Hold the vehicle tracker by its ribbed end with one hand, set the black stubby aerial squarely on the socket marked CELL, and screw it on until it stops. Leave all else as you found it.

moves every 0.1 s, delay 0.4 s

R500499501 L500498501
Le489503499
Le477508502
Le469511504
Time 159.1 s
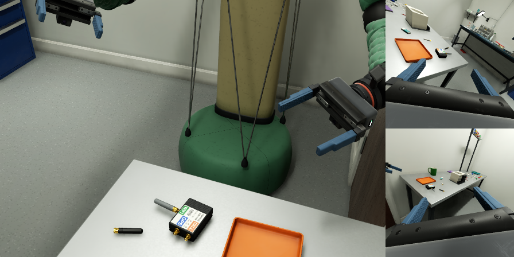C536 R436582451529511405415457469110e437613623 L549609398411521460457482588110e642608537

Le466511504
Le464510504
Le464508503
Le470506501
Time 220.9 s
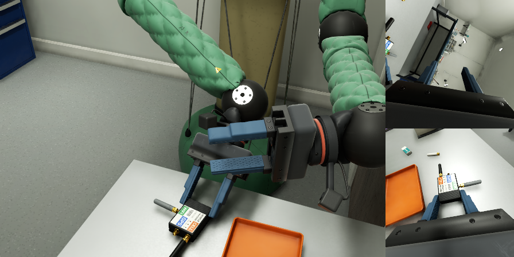C536 R502636371459562433414500551049e454555504 L506587353401510494492403477060e591596480

hold
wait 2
R499498502
hold
R499496502
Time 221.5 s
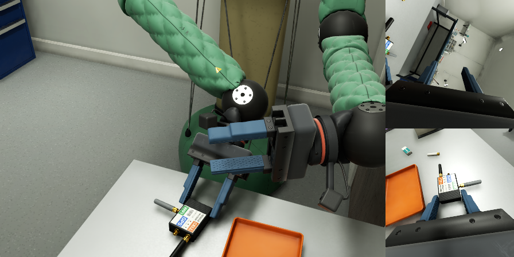C536 R503636371460562433414500551064e454555504 L506587353401510494492403477060e591596480

R501493503
R502488505
R504482508
R505473511
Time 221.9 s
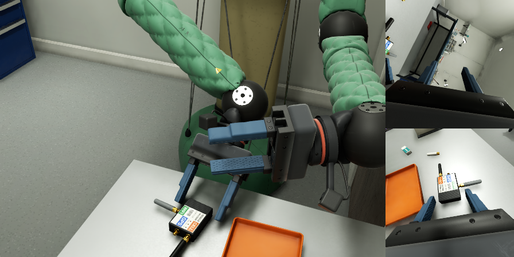C536 R502636371459562433414500552072e454555504 L506587353401510494492403477060e591596480

R507464515
R508459516e490482498
R509459517
R507466514
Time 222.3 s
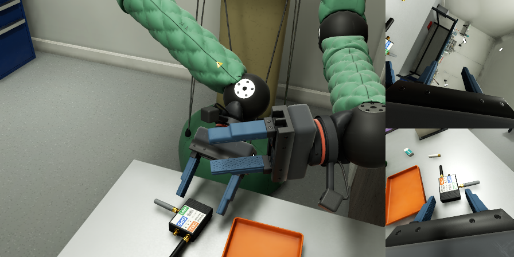C536 R504632373460562433414500551072e452553504 L506587353401510494492403477060e591596480

R506475511
R502485506
hold
hold
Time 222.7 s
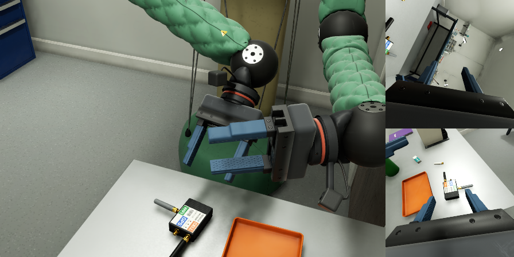C536 R507615380460562433414500551072e443544503 L506587354401510494492403477060e591596480

hold
hold
hold
hold
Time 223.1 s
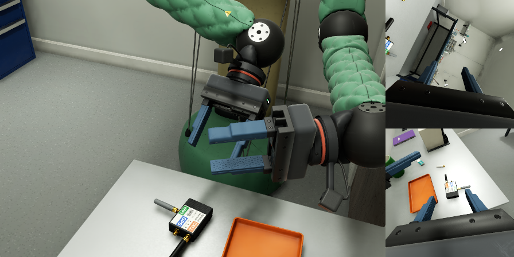C536 R508611381459562433414500551072e442542503 L506587353401510494492403477060e591596480

R500498502
hold
hold
R500498501
